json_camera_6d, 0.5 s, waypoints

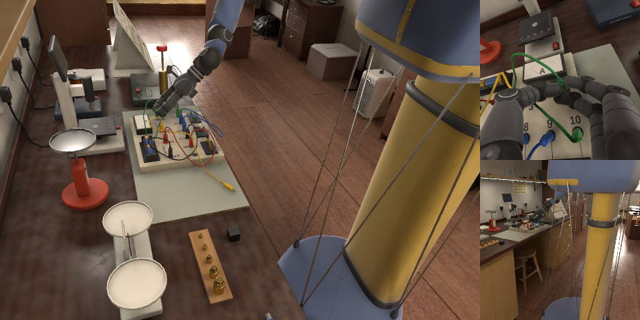R -288 -162 1202, -71 70 12, -18 -34 92, 0, tips 0 -9 159, 15 15 162, -15 0 158. Base. Camera 1431, 9 -80 -59
{"arm": {"position": [-0.288, -0.162, 1.202], "rotation": [-0.685, -0.630, -0.367, -0.182, -0.340, 0.923], "gripper": 0.000, "thumb": [0.000, -0.009, 0.159], "index": [0.015, 0.015, 0.162], "middle": [-0.015, 0.000, 0.158]}, "base": [0.000, 0.000, 0.000]}

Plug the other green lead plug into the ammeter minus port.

{"arm": {"position": [-0.283, -0.161, 1.205], "rotation": [-0.734, -0.578, -0.357, -0.165, -0.359, 0.919], "gripper": 0.000, "thumb": [0.000, 0.006, 0.148], "index": [0.015, -0.001, 0.152], "middle": [-0.015, -0.008, 0.152]}, "base": [0.000, 0.000, 0.000]}
